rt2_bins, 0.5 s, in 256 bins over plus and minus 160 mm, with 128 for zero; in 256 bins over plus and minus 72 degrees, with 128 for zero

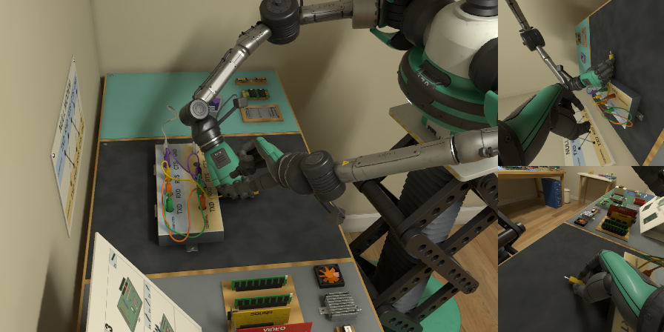R 465 -76 839, -47 2 -88, 5 100 0, 0, tips 15 34 124, 16 55 126, 6 43 70, -10 40 62, -21 40 56. L 559 57 1004, 71 -40 -58, 50 87 0, 14, tips 15 -26 125, 15 -67 126, 6 -44 74, -10 -40 66, -21 -39 59. Base. Camera 842 733 1629, -33 -71 -63, -93 37 7

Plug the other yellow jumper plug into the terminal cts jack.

0 132 120 192 120 100 128 255 126 117 134 126 139 134 128 128 125 128 129 125 127 128 125 128 128 128 128 128 128 217 128 128 128 128 128 128 128 128 128 128 128 128 128 128 128 128 128 128
